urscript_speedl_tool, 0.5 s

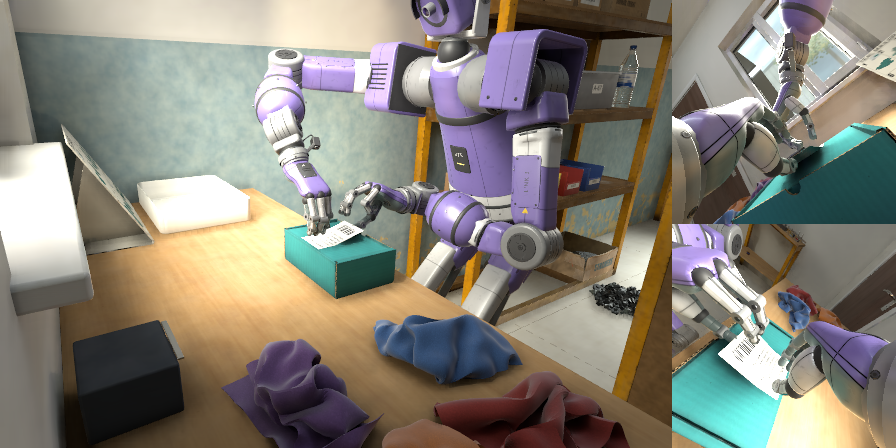R -37 305 863, 1 100 0, 58 -1 -82, 23, tips 15 28 124, 21 65 125, 4 65 125, -12 66 122. L 39 299 900, -64 52 -56, 45 85 28, 34, tips 16 -23 124, 24 -71 125, 6 -71 125, -10 -40 66. Base. Camera 1155, 1 33 94, 100 -2 0

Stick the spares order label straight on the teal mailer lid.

speedl(in_tool([-0.003, 0.021, 0.034, 0.00, 0.00, 0.00]), a=5) # right
rq_move(195) # right
set_thumb([0.000, 0.000, 0.000]) # right
set_index([0.000, 0.000, 0.000]) # right
set_middle([0.000, 0.000, 0.000]) # right
set_ring([0.000, 0.000, 0.000]) # right
speedl(in_tool([0.000, 0.000, 0.000, 0.00, 0.00, 0.00]), a=5) # left
rq_move(165) # left
set_thumb([-0.002, 0.000, 0.000]) # left
set_index([0.000, 0.000, 0.000]) # left
set_middle([0.000, 0.000, 0.000]) # left
set_ring([0.000, 0.000, 0.000]) # left
set_base([0.000, 0.000, 0.000])
